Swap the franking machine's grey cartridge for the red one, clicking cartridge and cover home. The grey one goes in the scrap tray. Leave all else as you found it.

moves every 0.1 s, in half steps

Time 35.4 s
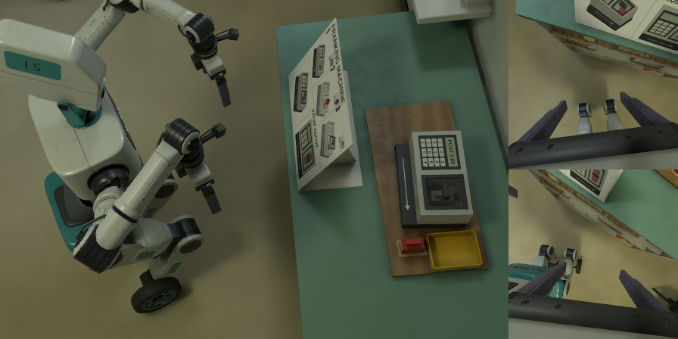C563 R431829408500600500545500411128e384785355 L432856504500600500545500411128e374801550

hold
R500496500 L500496500
R500486500e500486500 L500486500e500486500
R500474500e500472500 L500472500e500472500
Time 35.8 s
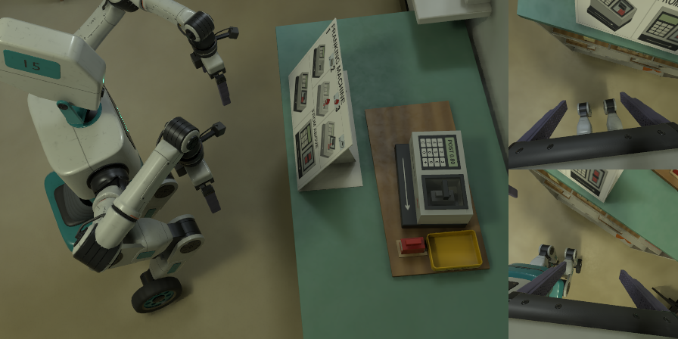C563 R431827408500600500545500411128e384784355 L432853504500600500545500411128e374800550

R500462500e500462500 L500462500e500462500
R500452500e500458502 L500452500e500458498
R500452500e500456502 L500452500e500456498
R500454500e500456502 L500456500e500458498
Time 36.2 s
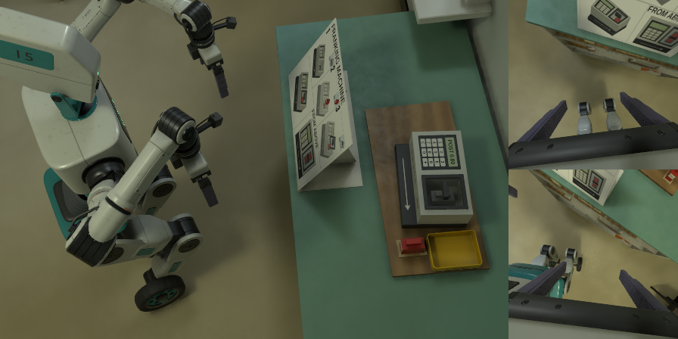C563 R431817408500600500545500411128e384775356 L432843504500600500545500411128e374791550

R500458500e500458500 L500460500e500458500
R500460500e500460500 L500460500e500458500
R500462500e500460500 L500460500e500460500
R500462500e500460500 L500462500e500462500
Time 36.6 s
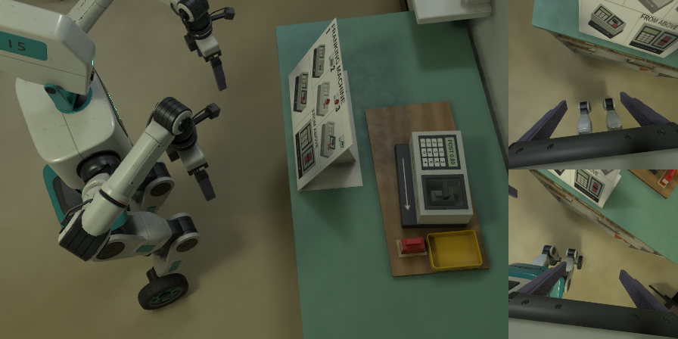C563 R431808408500600500545500411128e384766356 L432834504500600500545500411128e374782550

R500460500e500460500 L500460500e500460500
R500458500e500460500 L500460500e500460500
R500460500e500460500 L500460500e500460500
R500462500e500460500 L500462500e500462500
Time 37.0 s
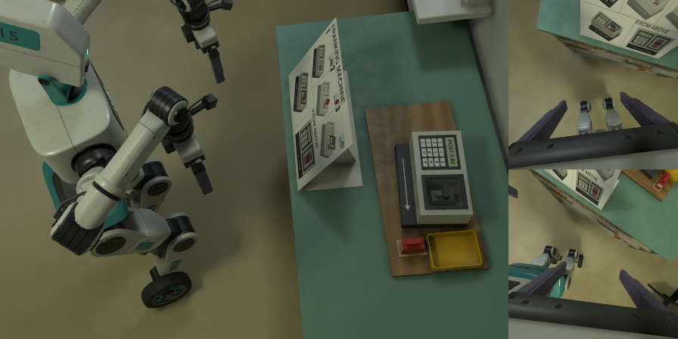C563 R431799408500600500545500411128e384757356 L432825504500600500545500411128e374773550

R500466500e500462498 L500466500e500462502
R500476500e501466494 L500476500e500466504
R500488500 L500488500
hold
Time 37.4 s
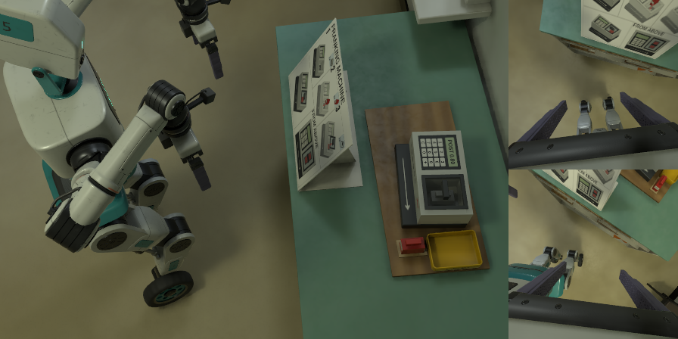C563 R431795408500600499545499411128e384750355 L432821504500600500545500411128e374766550

hold
hold
hold
hold
B500500495
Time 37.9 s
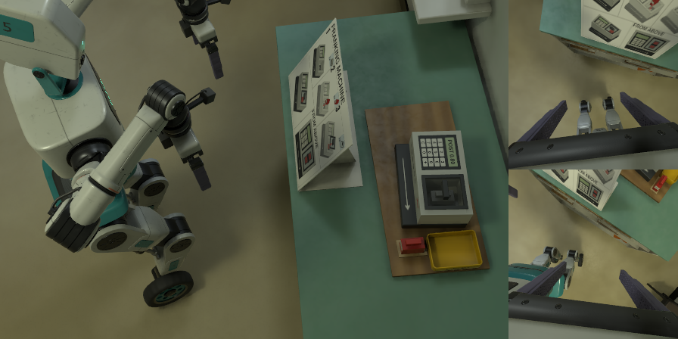C563 R431794408500600500545500411128e384750355 L432821504500600500545500411128e374766550

B500500484
B500500471
R499500496 B500500458
L500500498 B500500447
